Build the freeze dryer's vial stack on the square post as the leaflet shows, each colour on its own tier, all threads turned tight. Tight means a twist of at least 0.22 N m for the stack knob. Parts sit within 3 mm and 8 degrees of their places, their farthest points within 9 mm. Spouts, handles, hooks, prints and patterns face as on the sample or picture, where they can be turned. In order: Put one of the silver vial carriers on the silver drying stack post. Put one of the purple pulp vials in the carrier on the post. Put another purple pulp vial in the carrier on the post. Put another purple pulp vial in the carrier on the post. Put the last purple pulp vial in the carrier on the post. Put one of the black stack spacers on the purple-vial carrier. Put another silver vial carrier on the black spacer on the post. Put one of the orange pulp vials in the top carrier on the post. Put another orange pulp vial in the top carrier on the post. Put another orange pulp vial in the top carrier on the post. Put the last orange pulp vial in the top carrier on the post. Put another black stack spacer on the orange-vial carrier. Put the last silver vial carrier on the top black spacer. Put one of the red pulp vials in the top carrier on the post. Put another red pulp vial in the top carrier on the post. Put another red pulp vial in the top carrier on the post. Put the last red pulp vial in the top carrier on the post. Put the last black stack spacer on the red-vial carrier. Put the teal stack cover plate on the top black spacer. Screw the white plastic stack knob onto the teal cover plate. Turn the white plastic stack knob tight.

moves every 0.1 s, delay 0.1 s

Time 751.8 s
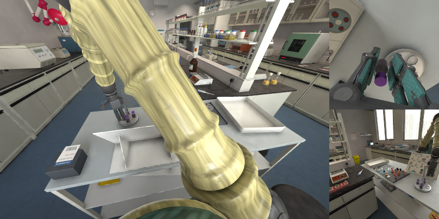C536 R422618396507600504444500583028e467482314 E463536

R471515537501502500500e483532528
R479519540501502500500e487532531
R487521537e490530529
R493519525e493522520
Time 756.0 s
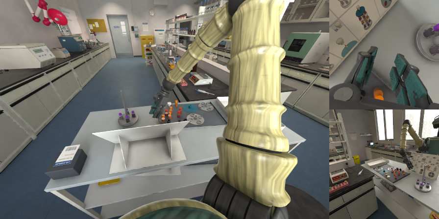C536 R485620402456586474447499585038e556482350 E463536

R553509504494500508500e559524505
R553510504494499508500e556526503
R552511504495499507500e550526501
R550512504496500506500
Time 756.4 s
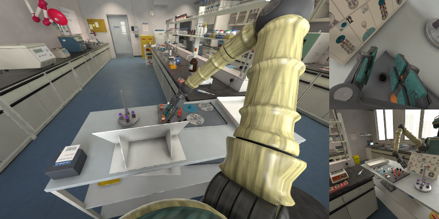C536 R508624404446577466446499584038e582493352 E463536

R545513503497500504500
R532513502498500502500
R518511501
R507505501
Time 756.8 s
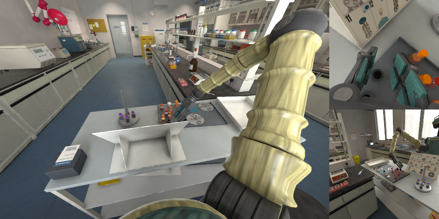C536 R525630405441572463447499585038e597502352 E463536

hold
R499499499
hold
hold
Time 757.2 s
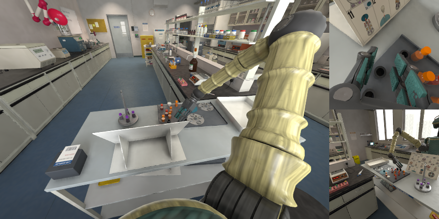C536 R527631405441572463447500584038e598503352 E463536

R500504500
R500510500
R500515500
R500516500
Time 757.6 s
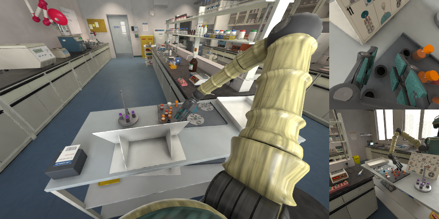C536 R527634405442572463446500584038e598504353 E463536

R500512500
R499506499
hold
hold
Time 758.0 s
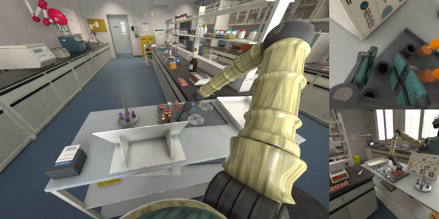C536 R527639405442572463446500584038e598507356 E463536

R500499500500500500478
hold
hold
hold
